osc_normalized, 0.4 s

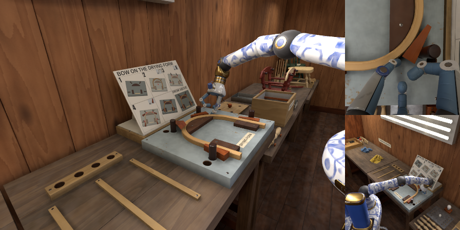R 325 -555 63, 37 27 -89, 24 -95 -18, 17, tips 0 -12 152, 16 10 108, -17 9 108. Base. Camera 648 295 414, -13 -92 -37, -98 17 -6

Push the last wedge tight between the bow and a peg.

[-0.037, -0.029, 0.176, -0.034, 0.006, 0.055, 0.85, 0.000, 0.077, -0.029, 0.000, 0.000, 0.000, 0.000, 0.000, 0.000, 0.000, 0.000, 0.000]
